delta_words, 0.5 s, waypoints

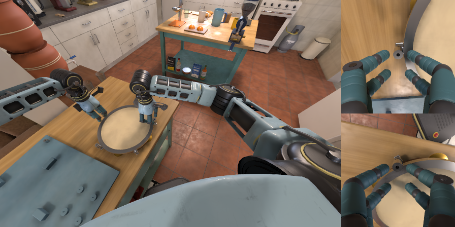R -100 478 312, 0 100 0, -25 0 -97, 26, tips 18 -21 131, 19 21 131, -19 20 131, -19 -20 131. L -362 478 326, 0 100 0, 87 0 -49, 26, tips 19 21 131, 19 -21 131, -19 -20 131, -19 20 131. Base. Head -18 54. Camera 548, 0 82 58, 100 0 0

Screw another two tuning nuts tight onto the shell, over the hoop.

R right 7 near 20 ccw 69 open 1t500500500i500500500m500500500r500500500 L right 21 away 2 ccw 70 open 1t500500500i500500500m500500500r500501500 B500500500
